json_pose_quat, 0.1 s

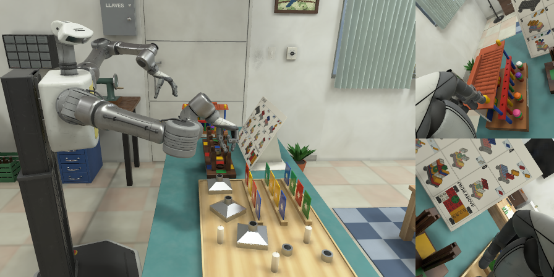R 654 -231 147, 4 -26 -97, 100 2 4, 4, tips 16 36 134, 17 66 135, 7 47 80, -11 43 71. L 512 333 265, 0 0 -100, -97 -26 0, 104, tips 9 10 133, 25 -112 135, 6 -113 135, -11 -113 131. Base. Camera 153 -1310 649, 33 87 -36, 94 -35 1
{"right": {"position": [0.654, -0.231, 0.147], "rotation": [0.105, 0.695, 0.708, -0.077], "gripper": 0.004, "thumb": [0.016, 0.036, 0.134], "index": [0.017, 0.066, 0.135], "middle": [0.007, 0.047, 0.080], "ring": [-0.011, 0.043, 0.071]}, "left": {"position": [0.512, 0.333, 0.265], "rotation": [0.001, 0.792, -0.610, -0.001], "gripper": 0.104, "thumb": [0.009, 0.010, 0.133], "index": [0.025, -0.112, 0.135], "middle": [0.006, -0.113, 0.135], "ring": [-0.011, -0.113, 0.131]}, "base": [0.000, 0.000, 0.000]}

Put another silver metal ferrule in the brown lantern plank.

{"right": {"position": [0.649, -0.287, 0.146], "rotation": [0.105, 0.698, 0.705, -0.078], "gripper": 0.005, "thumb": [0.016, 0.037, 0.135], "index": [0.016, 0.065, 0.135]}, "left": {"rotation": [0.000, 0.792, -0.610, -0.002]}}
